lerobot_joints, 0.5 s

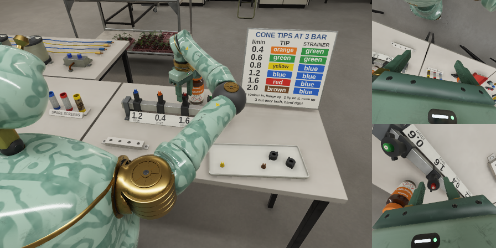R joints 106 39 -85 73 -130 123 121, 589 -276 127, -1 1 -100, -77 63 1, 47. L joints 156 41 -89 111 -87 137 -153, 291 166 372, 1 0 -100, 0 100 0, 110. Torso joints 282. Base. Camera -195 -344 674, 75 6 -66, 5 -100 -4
{"right_j1.pos": 105.6, "right_j2.pos": 39.0, "right_j3.pos": -85.5, "right_j4.pos": 73.5, "right_j5.pos": -130.2, "right_j6.pos": 123.2, "right_j7.pos": 121.4, "right_grip.pos": 43, "left_j1.pos": 156.2, "left_j2.pos": 41.0, "left_j3.pos": -89.4, "left_j4.pos": 110.6, "left_j5.pos": -87.3, "left_j6.pos": 137.2, "left_j7.pos": -153.1, "left_grip.pos": 100, "t1.pos": 281.9, "forward.pos": 0.0, "left.pos": 0.0, "turn_left.pos": 0.0}

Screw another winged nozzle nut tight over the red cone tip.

{"right_j1.pos": 110.6, "right_j2.pos": 39.1, "right_j3.pos": -94.1, "right_j4.pos": 73.3, "right_j5.pos": -121.3, "right_j6.pos": 116.7, "right_j7.pos": 57.2, "right_grip.pos": 43, "left_j1.pos": 156.2, "left_j2.pos": 41.1, "left_j3.pos": -89.3, "left_j4.pos": 110.6, "left_j5.pos": -87.3, "left_j6.pos": 137.2, "left_j7.pos": -153.1, "left_grip.pos": 100, "t1.pos": 281.9, "forward.pos": 0.1, "left.pos": 0.0, "turn_left.pos": 0.0}
